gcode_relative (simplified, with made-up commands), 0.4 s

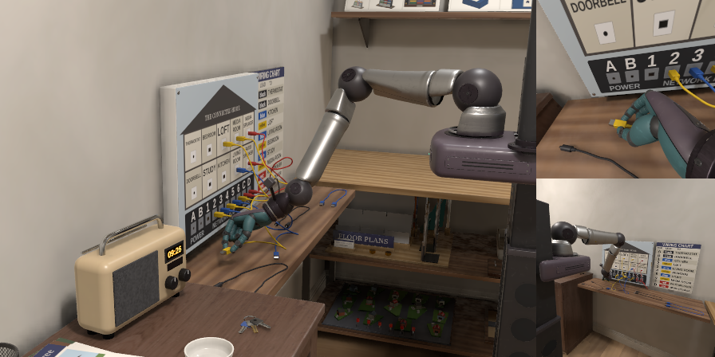R 651 163 56, 20 67 -72, 96 -29 0, 2, tips 15 35 124, 16 60 125, 7 44 64, -10 42 57, -22 42 51. Base. Camera 57 1600 624, 31 -92 -24, -95 -32 1

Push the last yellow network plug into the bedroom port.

G91 G1 X4.2 Y-14.5 Z53.7 A0.1 B0.0 C-15.0 S0.0
M100 (thumb) 2.0 9.2 -4.8
M100 (index) 2.5 -9.1 -5.0
M100 (middle) 0.1 1.0 -0.7
M100 (ring) -0.2 1.0 -1.2
